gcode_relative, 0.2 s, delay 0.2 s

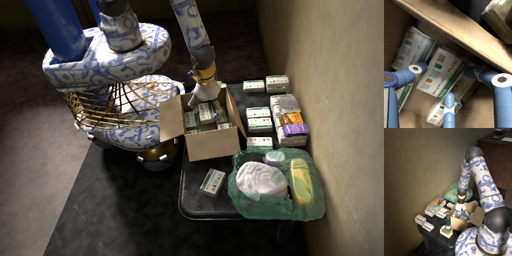R 369 -236 62, -1 12 -99, 99 13 0, 60, tips 0 -44 147, 29 20 146, -29 19 146. Base. Camera 414 -1022 777, -11 70 -71, 99 2 -13

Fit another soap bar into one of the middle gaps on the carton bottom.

G91 G1 X-0.1 Y-0.3 Z-0.1 A0.5 B0.1 C0.0 S60.8
M100 (thumb) 0.0 -9.1 1.1
M100 (index) 3.0 4.8 1.3
M100 (middle) -3.6 4.4 0.7
